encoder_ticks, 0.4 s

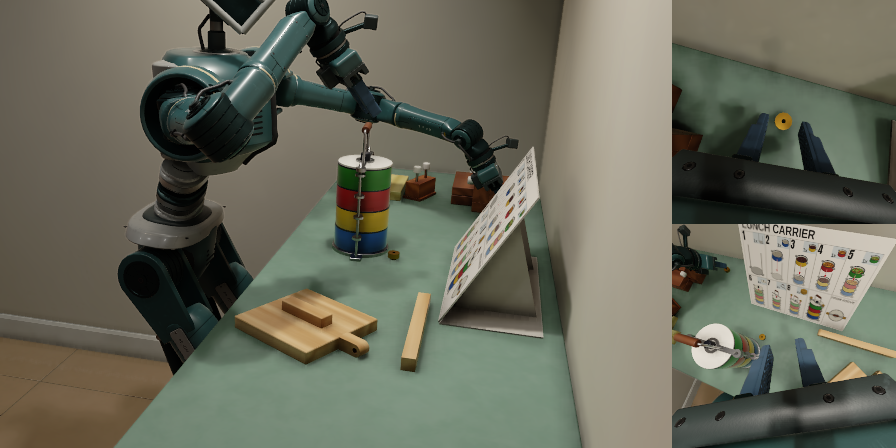R joints 100 60 -55 126 -83 93 39, 396 -184 357, 52 30 -80, 50 -87 0, 29. L joints 75 38 -82 67 -121 56 38, 689 277 58, 57 2 -82, 3 -100 0, 38. Torso joints 387. Base. Camera 602 -1523 590, -18 93 -32, 98 20 4
3183,2730,1425,3483,1107,3107,2493,29,2904,2476,1120,2814,667,2684,2486,38,387,0,0,2048

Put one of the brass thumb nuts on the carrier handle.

3183,2730,1425,3482,1107,3107,2492,29,2899,2468,1120,2799,666,2676,2481,38,387,0,0,2048
